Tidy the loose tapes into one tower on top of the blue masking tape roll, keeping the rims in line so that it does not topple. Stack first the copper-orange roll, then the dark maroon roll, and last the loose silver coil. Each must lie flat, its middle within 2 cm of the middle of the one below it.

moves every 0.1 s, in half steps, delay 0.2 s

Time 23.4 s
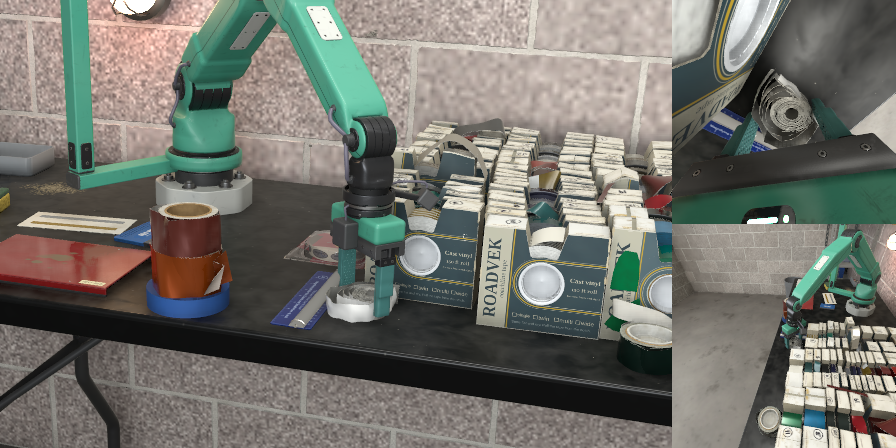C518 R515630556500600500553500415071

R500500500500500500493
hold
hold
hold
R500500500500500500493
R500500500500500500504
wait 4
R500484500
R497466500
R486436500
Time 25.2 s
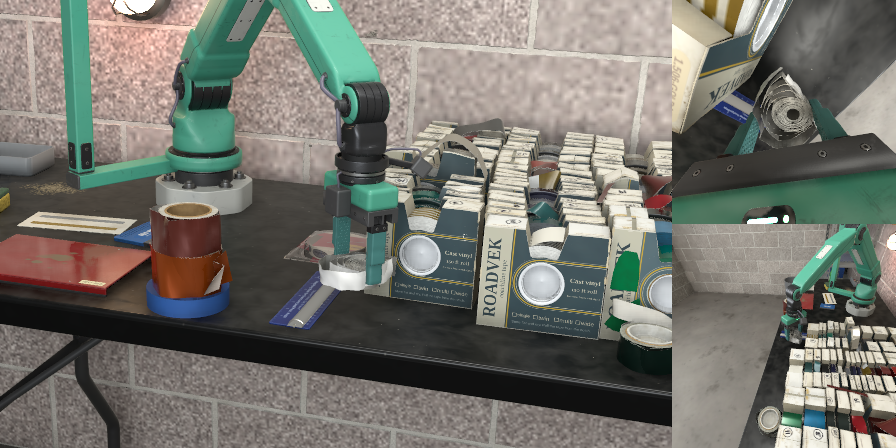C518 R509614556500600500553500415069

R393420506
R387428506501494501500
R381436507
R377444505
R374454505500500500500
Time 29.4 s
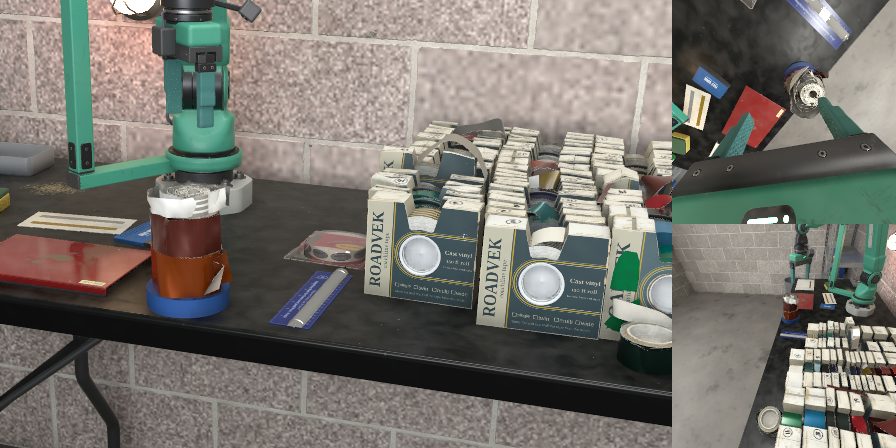C518 R454572573500600500554500416091

hold
hold
hold
hold
hold
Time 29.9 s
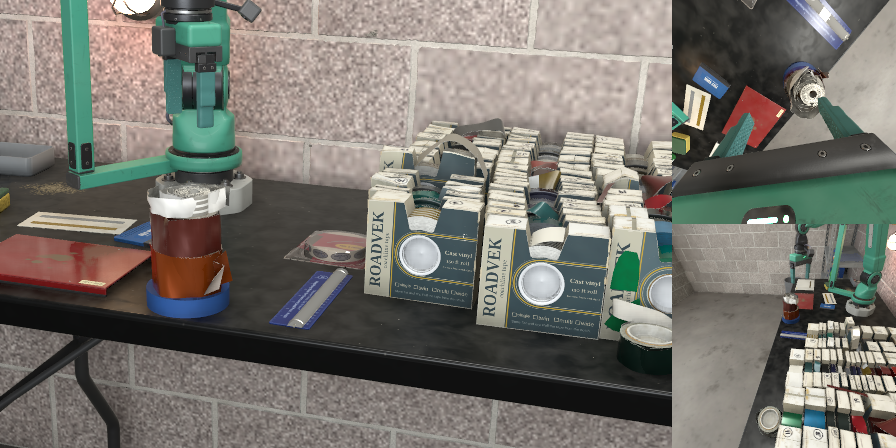C518 R454572573500600500554500416091

hold
hold
hold
hold
hold
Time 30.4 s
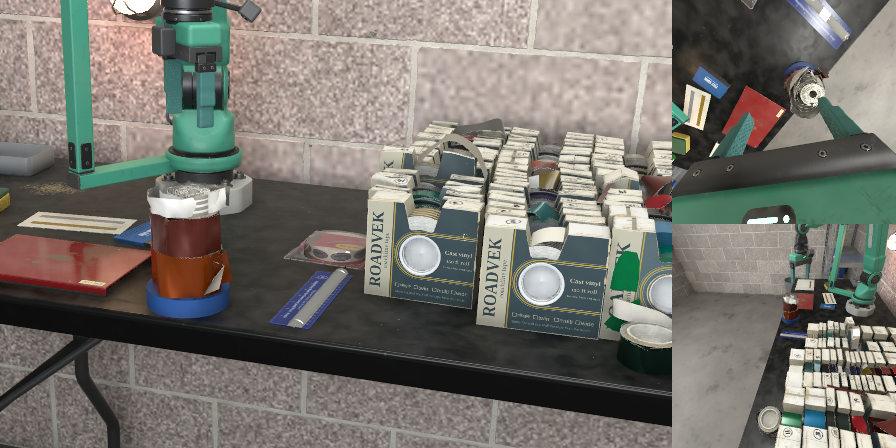C518 R454572573500600500554500416091

done
